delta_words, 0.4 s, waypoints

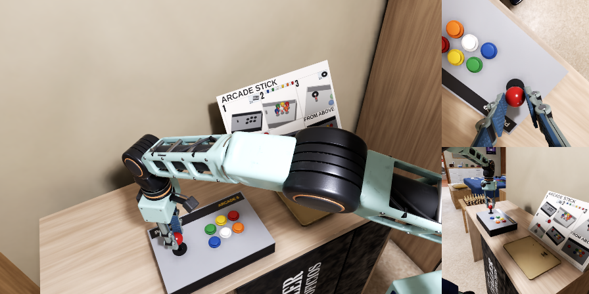R -186 696 443, 1 100 0, -18 0 -98, 33. Base. Camera 817, -7 67 74, 100 10 0

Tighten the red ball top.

R right 1 down 1 cw 18 close 9
